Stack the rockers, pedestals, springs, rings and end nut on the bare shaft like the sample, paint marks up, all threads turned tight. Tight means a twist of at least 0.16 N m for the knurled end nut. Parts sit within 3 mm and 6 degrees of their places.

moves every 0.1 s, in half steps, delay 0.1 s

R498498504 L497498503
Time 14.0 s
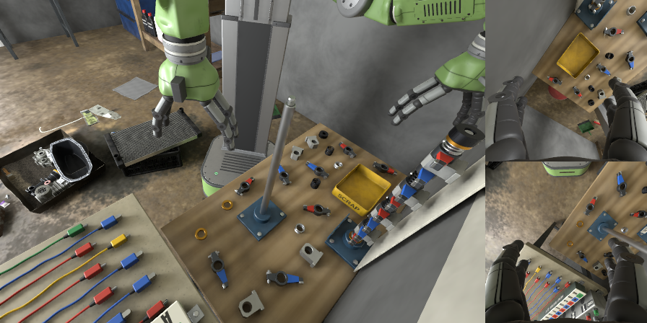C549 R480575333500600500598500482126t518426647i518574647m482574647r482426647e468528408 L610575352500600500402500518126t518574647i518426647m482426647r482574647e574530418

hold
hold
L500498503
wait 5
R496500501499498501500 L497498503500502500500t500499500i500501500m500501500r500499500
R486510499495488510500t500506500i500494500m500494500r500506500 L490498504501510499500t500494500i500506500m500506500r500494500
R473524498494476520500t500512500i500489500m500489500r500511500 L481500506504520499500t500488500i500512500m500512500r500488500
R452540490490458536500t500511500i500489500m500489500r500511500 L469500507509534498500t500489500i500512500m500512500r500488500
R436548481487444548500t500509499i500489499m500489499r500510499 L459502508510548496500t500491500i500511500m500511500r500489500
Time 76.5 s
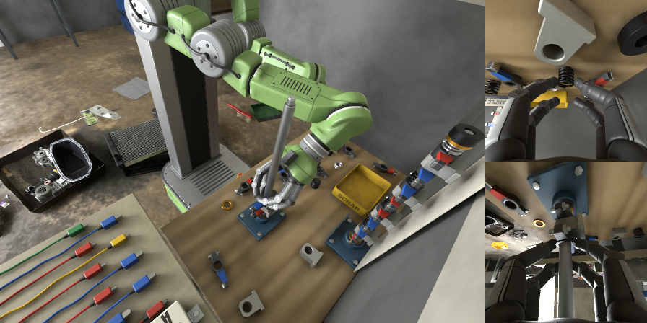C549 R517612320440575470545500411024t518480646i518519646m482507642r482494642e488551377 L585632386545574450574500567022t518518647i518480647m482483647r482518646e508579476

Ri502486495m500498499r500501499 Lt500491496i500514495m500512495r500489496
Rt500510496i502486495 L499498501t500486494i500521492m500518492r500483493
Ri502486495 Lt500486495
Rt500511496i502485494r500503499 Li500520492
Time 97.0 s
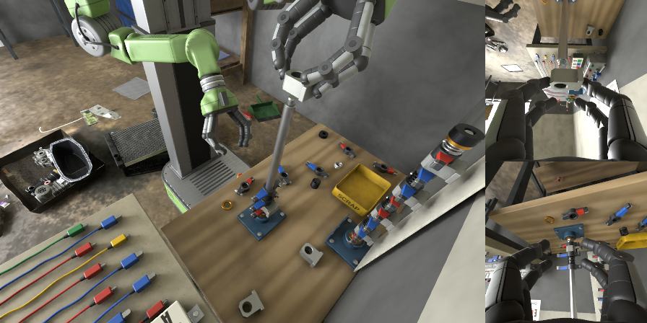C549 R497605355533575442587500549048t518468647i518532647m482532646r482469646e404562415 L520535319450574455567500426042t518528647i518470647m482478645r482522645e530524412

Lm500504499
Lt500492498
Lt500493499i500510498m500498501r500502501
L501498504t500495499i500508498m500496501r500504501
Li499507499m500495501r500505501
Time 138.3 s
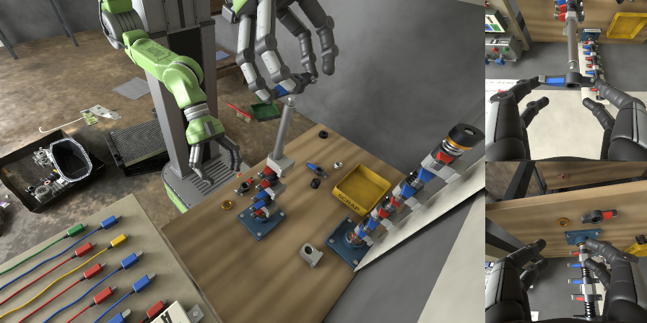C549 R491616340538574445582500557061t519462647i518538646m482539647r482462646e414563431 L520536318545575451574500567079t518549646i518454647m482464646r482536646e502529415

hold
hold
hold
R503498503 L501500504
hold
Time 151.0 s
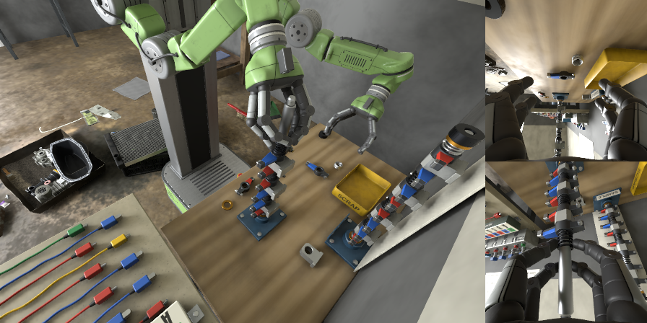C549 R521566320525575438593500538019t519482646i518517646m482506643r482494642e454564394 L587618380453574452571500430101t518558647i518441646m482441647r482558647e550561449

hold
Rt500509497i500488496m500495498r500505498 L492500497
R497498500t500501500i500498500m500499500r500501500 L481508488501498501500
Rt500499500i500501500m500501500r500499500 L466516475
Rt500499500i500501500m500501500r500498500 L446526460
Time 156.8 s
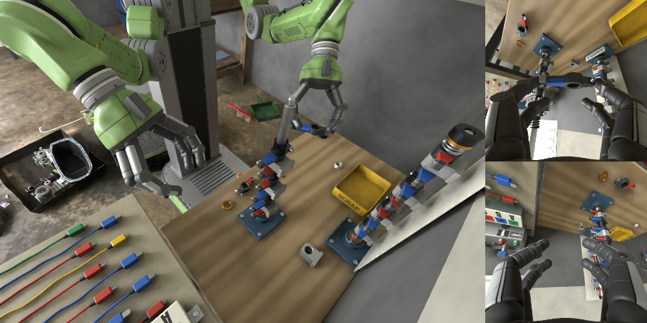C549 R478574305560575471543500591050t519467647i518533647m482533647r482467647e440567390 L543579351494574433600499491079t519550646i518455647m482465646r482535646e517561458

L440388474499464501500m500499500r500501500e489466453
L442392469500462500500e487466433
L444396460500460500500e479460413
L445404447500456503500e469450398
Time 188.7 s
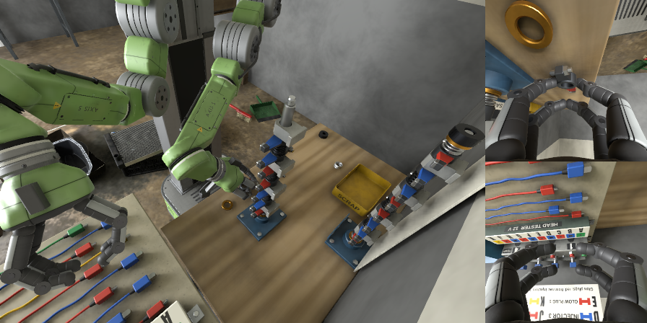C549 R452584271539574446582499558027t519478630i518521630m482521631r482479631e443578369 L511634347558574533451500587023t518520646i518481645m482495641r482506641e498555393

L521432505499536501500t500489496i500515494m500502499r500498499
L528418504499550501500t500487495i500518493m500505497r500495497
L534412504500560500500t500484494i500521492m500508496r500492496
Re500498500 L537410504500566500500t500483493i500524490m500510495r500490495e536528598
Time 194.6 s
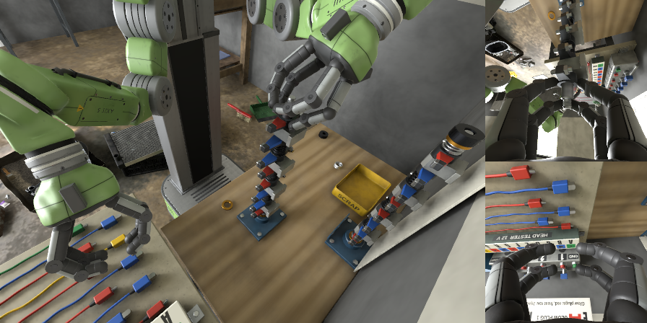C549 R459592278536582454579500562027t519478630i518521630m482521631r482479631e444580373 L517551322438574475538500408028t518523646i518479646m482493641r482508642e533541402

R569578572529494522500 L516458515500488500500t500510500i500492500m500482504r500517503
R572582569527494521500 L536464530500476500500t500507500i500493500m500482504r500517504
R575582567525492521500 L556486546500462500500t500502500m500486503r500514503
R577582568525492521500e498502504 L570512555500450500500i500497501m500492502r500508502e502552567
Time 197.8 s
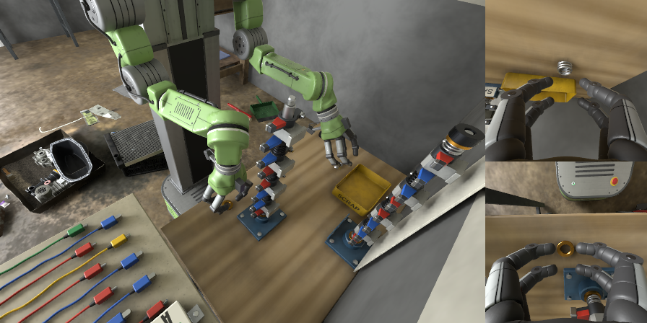C549 R496635331500600500574500567027t519479630i518521630m482521631r482479631e440578383 L590630371553574459561500579036t518526646i518474646m482474647r482526646e509578457

L497520500t500499500i500503499m500503499r500497499
L497516500t500495498i500508497m500509497r500491497
L499512501t500501500i500500501m500501500r500500501
L500506500t500495499i500506499m500506499r500494499
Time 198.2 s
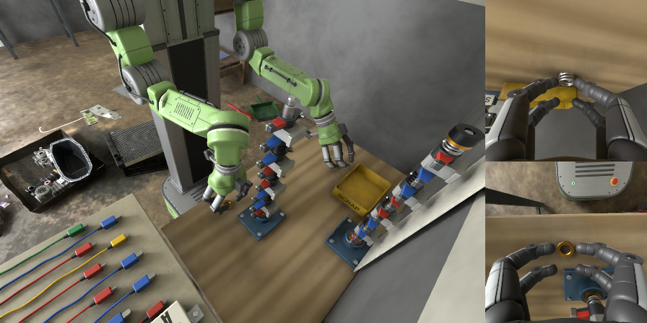C549 R496635331500600500574500567027t519479630i518521630m482521631r482479631e440578383 L590634371553574459561500579022t518519646i518482646m482485645r482515645e509579456

L499504501t500491498i500512497m500509497r500490497
Lt500488496i500517493m500514494r500485494
Lm500511496
Lt500489496i500517493
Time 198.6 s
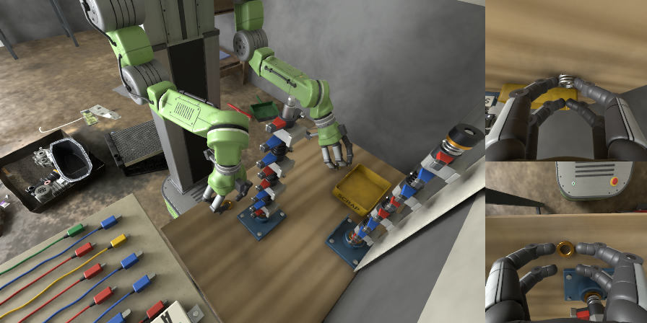C549 R496635331500600500574500567027t519479630i518521630m482521631r482479631e440578383 L590635371553574459561500579019t518518646i518483646m482494642r482506642e509579456

Li500517494
hold
hold
L500500500
L499500499
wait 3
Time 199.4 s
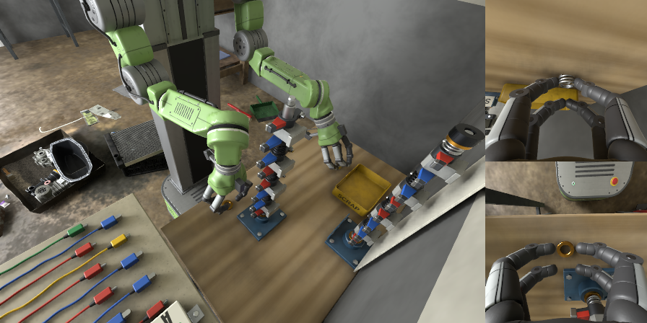C549 R496635331500600500574500567027t519479630i518521630m482521631r482479631e440578383 L589635370553574459561500579019t518518646i518483646m482494643r482506642e509579456

L497484500
L494464497
L483438488500502500500
R499500501 L470420482500504500500
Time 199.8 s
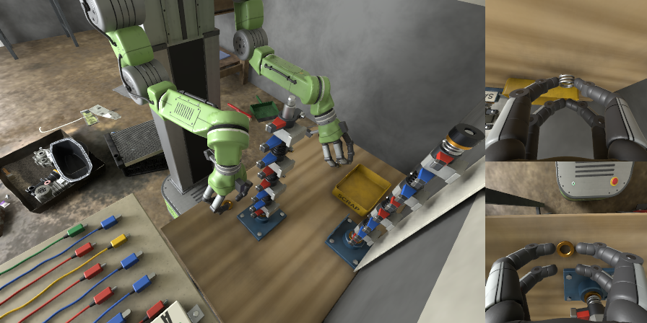C549 R496635331500600500574500567027t519479630i518521630m482521631r482479631e440578383 L589630370553574459562500579019t518518646i518483646m482494643r482506642e509578457

L454404474500506500500
L445394464500508500500
L438392457500510500500
L435394451500510500500
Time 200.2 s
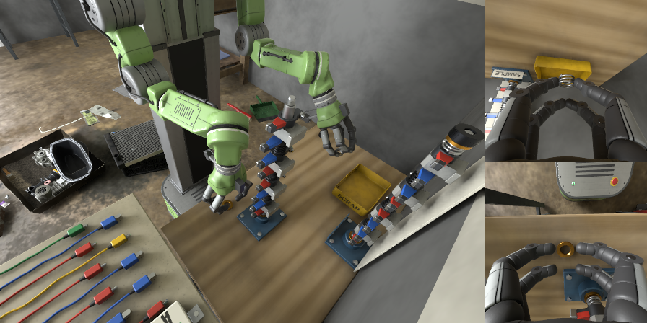C549 R496635331500600500574500567027t519479630i518521630m482521631r482479631e440578383 L579611364551574456565500576019t518518646i518483646m482494643r482506642e510575458

L434396449500510500500
L434396446500510500500
L436394448501512501500
L437392449501512501500
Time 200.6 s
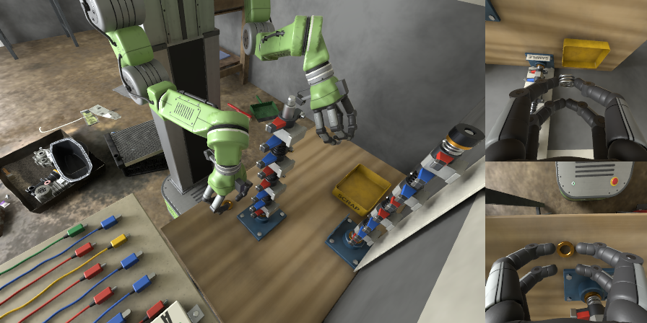C549 R496635331500600500574500567027t519479630i518521630m482521631r482479631e440578383 L565589353548574453570499571019t518518646i518483646m482494643r482506642e515572452

L438390454500514500500
L438388457500514500500
L439388461500514503500e503464421
L438386459499514501500
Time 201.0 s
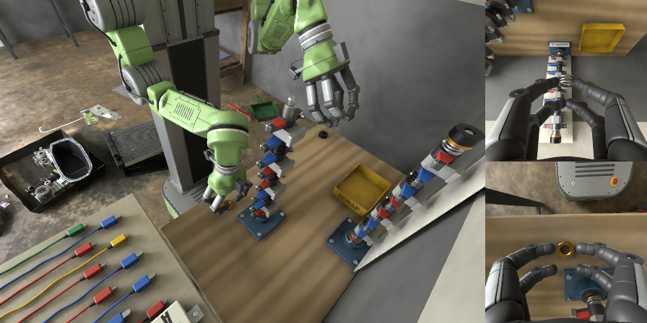C549 R496635331500600500574500567027t519479630i518521630m482521631r482479631e440578383 L551564342543574449577499563019t518518646i518483646m482494643r482506642e518565435

L435390456500514500500
L431396455500516500500
L426406449500518500500
L421420445500518500500
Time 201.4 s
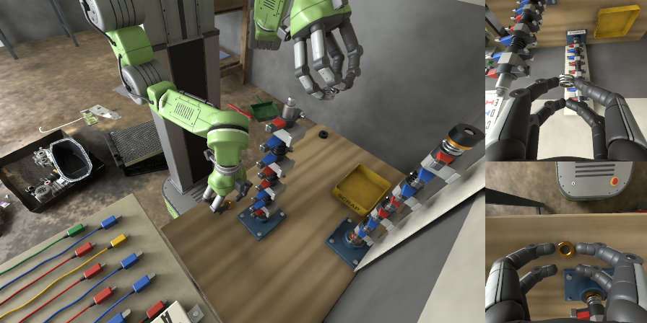C549 R496635331500600500574500567027t519479630i518521630m482521631r482479631e440578383 L539545334538574445583499556019t518518646i518483646m482494643r482506642e517556423

L424444445499516501500
L433472451499514501500
L452492463499510501500
L468502478499508501500
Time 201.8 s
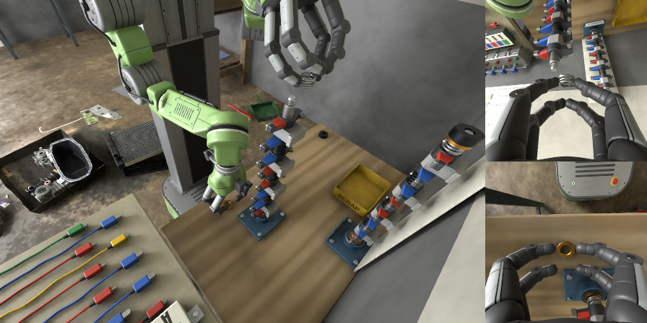C549 R496635331500600500574500567027t519479630i518521630m482521631r482479631e440578383 L524535322532575441588499547019t518518646i518483646m482494643r482506642e512546411

L485504490
hold
hold
hold
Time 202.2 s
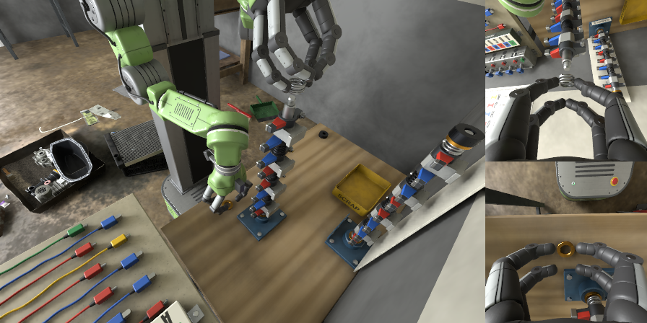C549 R496635331500600500574500567027t519479630i518521630m482521631r482479631e440578383 L521536319530574440589500545019t518518646i518483646m482494643r482506642e511545409

hold
hold
L498498504
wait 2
L501498504
hold
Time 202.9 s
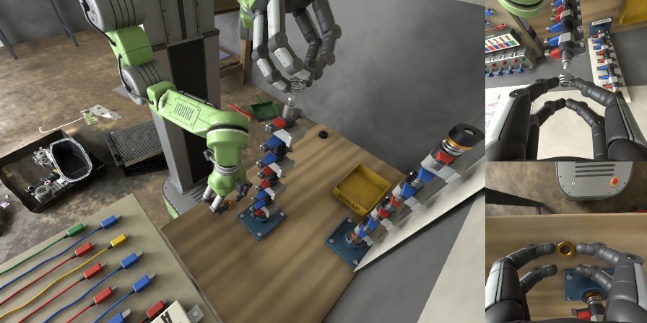C549 R496635331500600500574500567027t519479630i518521630m482521631r482479631e440578383 L521536320530574440590500545019t518518646i518483646m482494643r482506642e511546409

hold
L498508504
L498520504
L498526504t501489497i499517493
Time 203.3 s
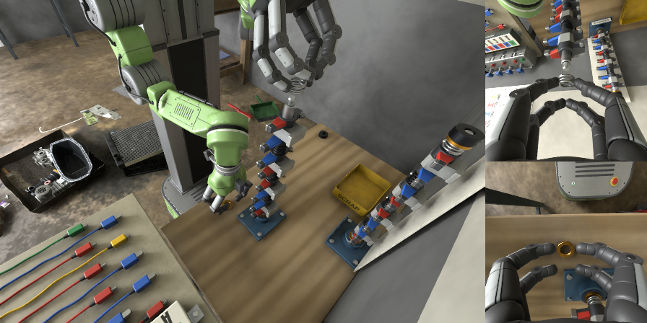C549 R496635331500600500574500567027t519479630i518521630m482521631r482479631e440578383 L521536320530574440589500545019t518518646i518483646m482494643r482506642e511546409

L498526504
L500524503
L500524503
L500528503
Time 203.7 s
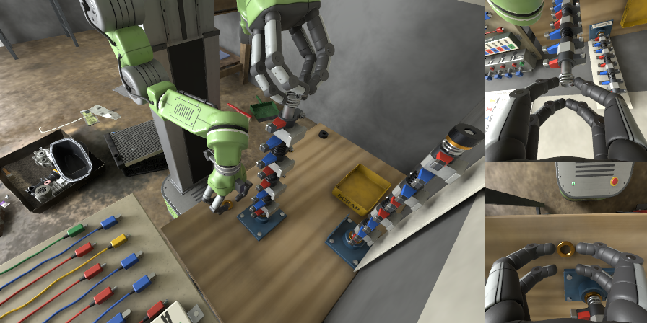C549 R496635331500600500574500567027t519479630i518521630m482521631r482479631e440578383 L521542320530574440590500545019t519518647i518483646m482494643r482506642e512550411

L500528503
L500518503t499490496i499516494r500496499
hold
Li500515494m500504498
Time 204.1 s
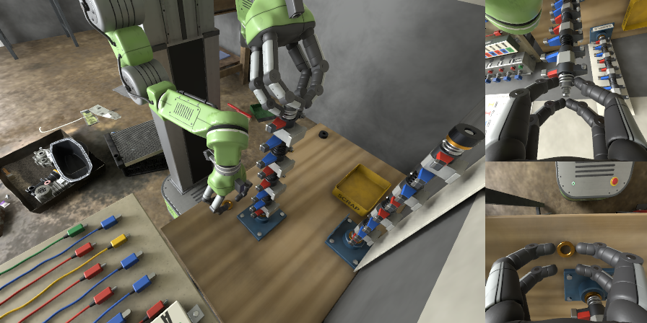C549 R496635331500600500574500567027t519479630i518521630m482521631r482479631e440578383 L521547320530574440589500545019t519518647i518483646m482494643r482507643e512553414

Lr500496498
R501502501t500503500i500498500m500497500r500503500 Li500516494
R501516501t500505500i500496500m500495500r500505500 Lr500495498
R500532500497500500500t500505500i500496500m500495500r500505500
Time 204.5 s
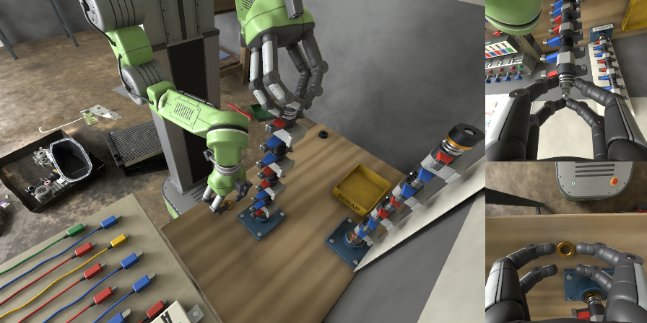C549 R496635331500600500574500567026t519479630i518521630m482521631r482479631e440578383 L521547320530574440589500545019t518518647i518483646m482494643r482506643e512553414

R500534500i500496500m500495500r500505500 Lt500489496i500517493m500505498r500495497
R500528500t500503500i500496500m500495500r500505500
R499516501i500496500m500495500r500505500
Rt500503500i500496500m500495500r500505500 Lr500495498
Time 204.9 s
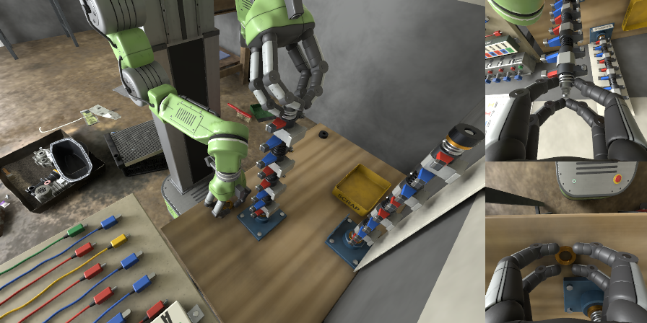C549 R496642331500600500574501567016t519484631i518516630m482515631r482485631e440579383 L521547320530574440589500545019t518518647i518483646m482494643r482506643e512553414

R500502503t500503500i500496500m500495500r500505500
Rt500499500i500500501m500500501r500501500
Rt500501499i500497498m500498498r500503498
Rt500503498i500494497m500495497r500505497
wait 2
R500496503
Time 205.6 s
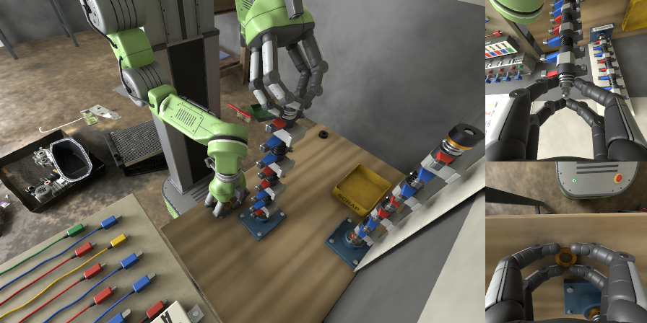C549 R496642330500600499574501567012t519486630i518514630m482510630r482489630e440579384 L521547320530574440589500545019t518518647i518483646m482494642r482506643e512553414

R500490503
R501478501
R500468500
R499462501
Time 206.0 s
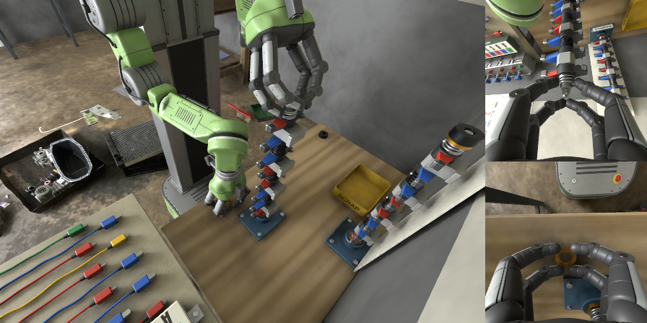C549 R496639330500600499574501567012t519486630i518514630m482509629r482490630e440579384 L521547320530574440589500545019t518518647i518483646m482494642r482506643e512553414

R500464503
R500476503
Rt500503498i500494497m500498499
R500498500
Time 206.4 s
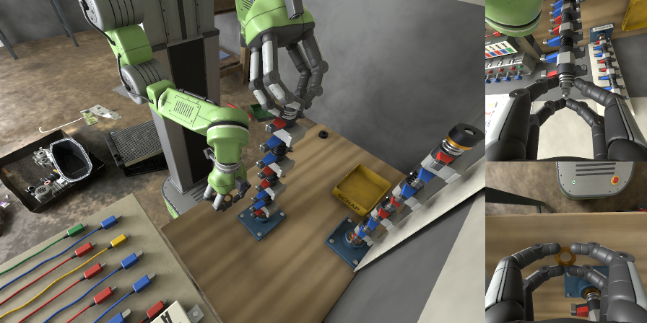C549 R496634331500600499574501567012t519486630i518514630m482509629r482490630e440578384 L521547320530574440589500545019t518518647i518483646m482494642r482506643e512553414

hold
hold
hold
R500494503 L500496503
R500484503e500486500 L500484503e499490496
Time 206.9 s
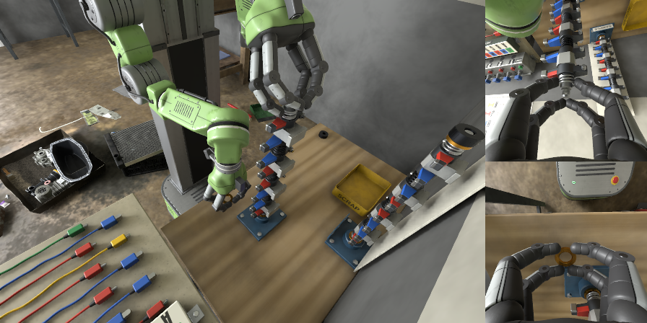C549 R496634330500600499574501567012t519486630i518514630m482509629r482490630e440578383 L521547320530574440589500545019t518518647i518483646m482494642r482506643e512553414

R500468503e501472499 L501466501e500474494
R499452501e501462499 L500450503e500458494
R499454501e501462499 L500452503e500458497
R501460501e501462499 L500458503e499462499
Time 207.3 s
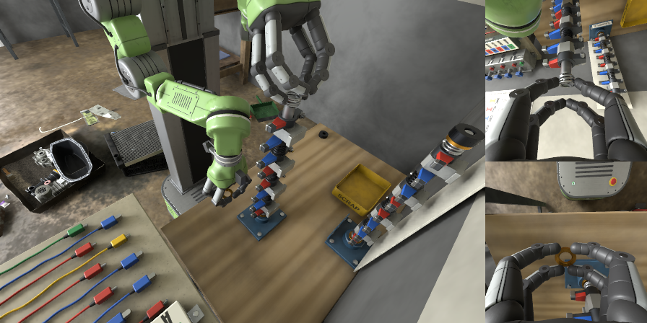C549 R496626330500600499574500567012t519486630i518514630m482509629r482490630e440573383 L521540320530574440590500545019t518518647i518483646m482494642r482506643e512548413

R500462503e501462499 L500462503e500464500
R500460503e501462499 L500462503e500462500
R499464501e500464500 L500464503i499517494e501464501
R499464501e501464499 L500464503e500464500
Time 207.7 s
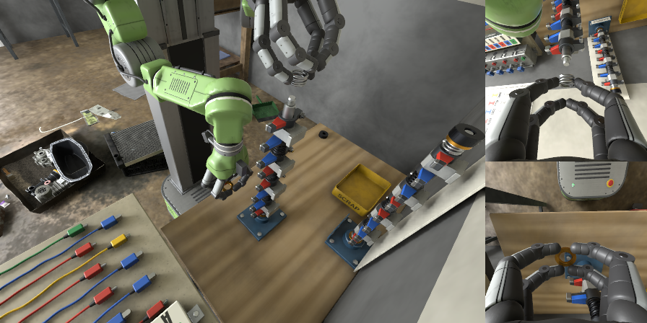C549 R496618331500600499574501567012t519486630i518514630m482509629r482490630e440565383 L521532320530574440589500545019t518518647i518483646m482494642r482506643e512540412

R500462503e501464499 L500462503i499517494e500464500
R500466503e500464500 L498466504i499517494e500466503
R500478503t500504497i500493496m500499500r500503499e500470500 L498478504i499516493e500474506
Li499516493
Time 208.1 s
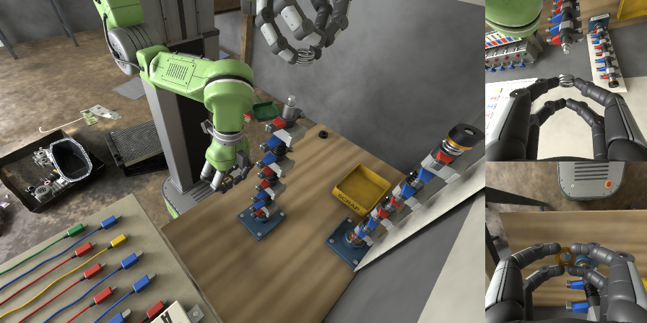C549 R496612330500600499574501567012t519486630i518514630m482509629r482490630e440557383 L521525320530574440589500545019t518518647i518483646m482494642r482506643e512532413

Li499516494
Li499516494
hold
L500498503i499516494
Li499516494 B498496500
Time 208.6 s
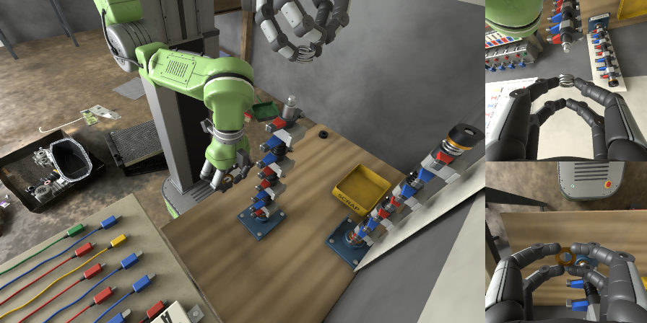C549 R496611331500600499574501567012t519486630i518514630m482509630r482490630e440556383 L521525320530574440589500545019t518518647i518483646m482494642r482506643e512531413

Li499516494 B491487500
Li499516494 B482475500
Li499516494 B474464500
Li499516494 B468455500
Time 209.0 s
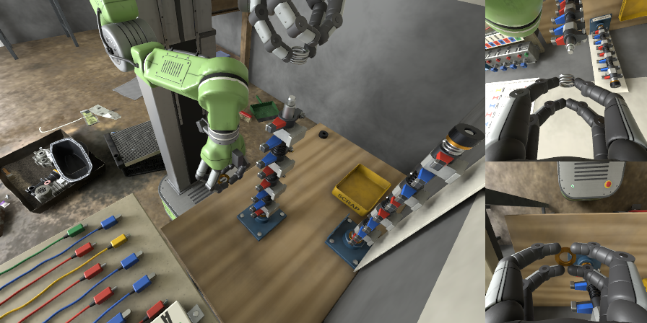C549 R492611330499600499574501567012t519486630i518514630m482509630r482490630e434556383 L518525320529575440589501545019t518518647i518483646m482494642r482506643e506531413

R487500498 Li499516494 B465451499
Li499516494 B465451499
R503500500 Li499516494 B469456500
Li499516494 B475464500
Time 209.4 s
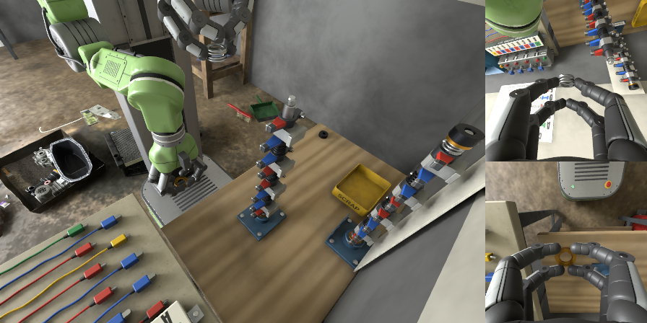C549 R465611327500600499574500567012t519486630i518514630m482509630r482490630e410556380 L490525316530574440590500544019t518518647i518483646m482494642r482506643e482531409

Li499516494 B483476500
Li499516494 B491488500
Li499516494
Lt501489496i498516494
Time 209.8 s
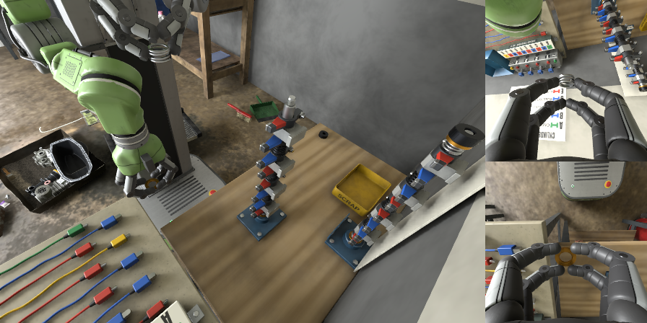C549 R452611325500600499574500567012t519486630i518514630m482509630r482490630e397556378 L477525314530574440590500545019t518518647i518483646m482494642r482506643e469531408

Li498516494
Li498516494
Lt500489496i498516494
Li499516494
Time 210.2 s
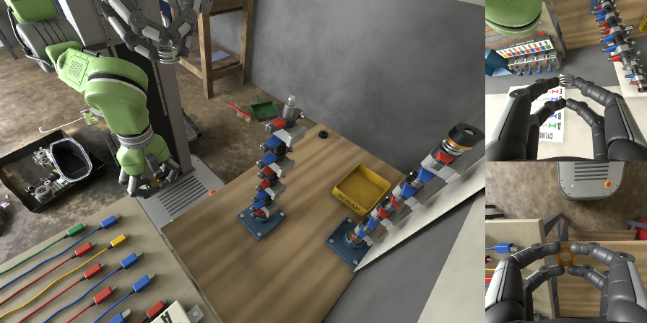C549 R454611325500600499574501567012t519486630i518514630m482509630r482490630e397556378 L479525314530574440590500545019t519518647i518483646m482494642r482506643e469531407

Li499516494
hold
hold
R499504484500502500500 L501498504t500493498i499510497m500503499r500497499
